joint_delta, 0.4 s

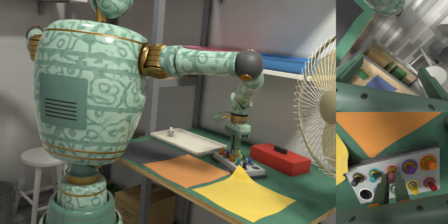R joints 72 106 -94 118 -117 69 -135, 275 -513 73, 0 1 -100, 76 65 1, 13. L joints 108 49 -91 138 132 -108 124, 341 169 233, 0 0 -100, 0 100 0, 110. Torso joints 281. Base. Camera -1096 -669 519, 93 30 -22, 33 -94 8

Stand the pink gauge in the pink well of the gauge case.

R496492492493498486508487 B500500500
